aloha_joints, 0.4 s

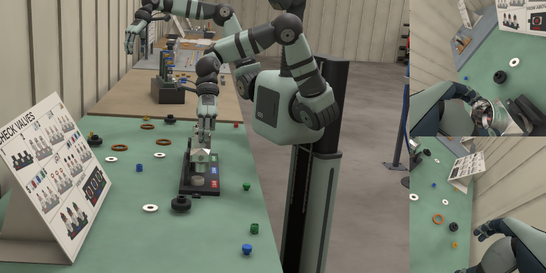R joints 168 23 -16 72 -30 -65 -28, 504 -350 318, 0 -1 -100, 83 56 0, 60, tips 13 3 105, 20 76 106, 5 75 106, -8 34 55. L joints 153 5 33 101 75 -32 42, 483 234 156, -1 0 -100, -34 -94 0, 42, tips 14 -9 105, 20 -63 105, 5 -64 105, -8 -37 47. Torso joints 621. Base. Camera 1030 1402 547, -41 -86 -29, -91 41 5
[2.663, 0.089, 0.581, 1.767, 1.303, -0.555, 0.731, 0.53, 0.014, -0.009, 0.105, 0.020, -0.063, 0.105, 0.005, -0.064, 0.105, -0.008, -0.037, 0.047, 2.939, 0.403, -0.274, 1.263, -0.531, -1.140, -0.494, 0.75, 0.013, 0.003, 0.105, 0.020, 0.076, 0.106, 0.005, 0.075, 0.106, -0.008, 0.034, 0.055, 0.621, 0.000, 0.000, 0.000]

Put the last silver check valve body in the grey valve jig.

[2.621, 0.070, 0.534, 1.794, 1.217, -0.519, 0.804, 0.34, 0.015, -0.028, 0.102, 0.019, -0.054, 0.104, 0.005, -0.054, 0.102, -0.008, -0.037, 0.047, 2.940, 0.402, -0.275, 1.266, -0.531, -1.138, -0.495, 0.75, 0.013, 0.002, 0.105, 0.020, 0.075, 0.106, 0.005, 0.076, 0.106, -0.008, 0.033, 0.054, 0.622, 0.000, 0.000, 0.000]
